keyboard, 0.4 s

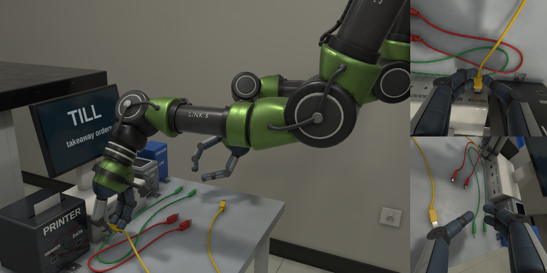R -8 375 865, -72 62 -32, -70 -63 33, 16, tips 0 -17 145, 12 16 147, -12 16 147. L -186 416 681, -11 99 10, -50 4 -87, 8, tips 0 13 145, 12 -10 147, -12 -13 147. Base. Camera 461, 0 31 95, 100 0 0

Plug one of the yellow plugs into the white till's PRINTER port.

L> a7 r1 w4 x8
